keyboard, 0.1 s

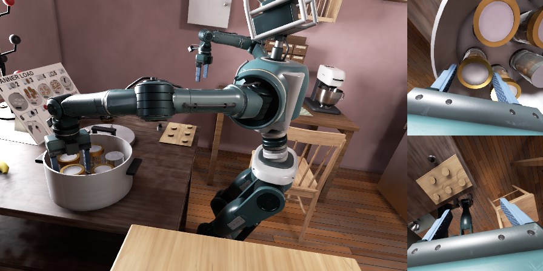R 26 302 1310, 1 100 0, 34 0 94, 100. L -354 479 637, 0 100 0, 77 0 64, 74. Base. Camera 588, 5 44 90, 99 -12 0

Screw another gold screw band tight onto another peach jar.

-
